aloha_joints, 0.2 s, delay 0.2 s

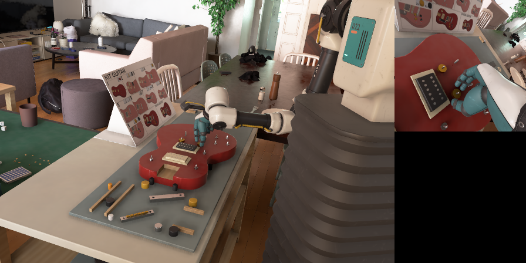R joints -3 7 99 -30 -95 85, 342 -376 72, -1 0 -100, 4 -100 0, 27, tips 15 26 124, 24 68 125, 6 67 125, -10 40 65, -21 39 57. Torso joints 444. Base. Camera 611 739 604, -20 -90 -40, -98 18 9
[-0.053, 0.127, 1.735, -0.523, -1.655, 1.482, 0.28, 0.015, 0.026, 0.124, 0.024, 0.068, 0.125, 0.006, 0.067, 0.125, -0.010, 0.040, 0.065, -0.021, 0.039, 0.057, 0.444, 0.000, 0.000, 0.000]

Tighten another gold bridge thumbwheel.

[-0.349, 0.421, 1.979, -0.054, -1.121, 0.800, 0.29, 0.015, 0.026, 0.124, 0.024, 0.069, 0.125, 0.006, 0.068, 0.126, -0.010, 0.040, 0.065, -0.021, 0.039, 0.059, 0.444, 0.000, 0.000, 0.000]
